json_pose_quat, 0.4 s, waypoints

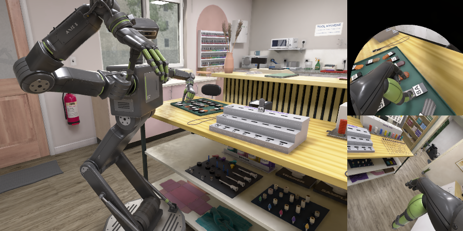R 287 -422 352, 0 0 -100, 100 0 0, 96, tips 15 -12 123, 21 106 124, 4 106 125, -13 107 122, -28 104 102. L 71 626 49, -32 -29 -90, -65 76 -1, 23, tips 15 -20 124, 15 -73 125, 6 -43 74, -10 -40 66, -22 -39 59. Base. Camera 582 -987 421, -34 90 -28, 94 35 -2
{"right": {"position": [0.287, -0.422, 0.352], "rotation": [0.000, -0.707, -0.707, 0.000], "gripper": 0.096, "thumb": [0.015, -0.012, 0.123], "index": [0.021, 0.106, 0.124], "middle": [0.004, 0.106, 0.125], "ring": [-0.013, 0.107, 0.122], "little": [-0.028, 0.104, 0.102]}, "left": {"position": [0.071, 0.626, 0.049], "rotation": [0.203, 0.337, -0.916, 0.082], "gripper": 0.023, "thumb": [0.015, -0.020, 0.124], "index": [0.015, -0.073, 0.125], "middle": [0.006, -0.043, 0.074], "ring": [-0.010, -0.040, 0.066], "little": [-0.022, -0.039, 0.059]}, "base": [0.000, 0.000, 0.000]}

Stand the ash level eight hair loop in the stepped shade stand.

{"right": {"rotation": [0.001, -0.707, -0.707, 0.000]}, "left": {"position": [0.045, 0.622, 0.033], "rotation": [0.201, 0.361, -0.907, 0.084], "thumb": [0.015, -0.021, 0.124], "index": [0.014, -0.073, 0.125], "little": [-0.021, -0.039, 0.058]}}
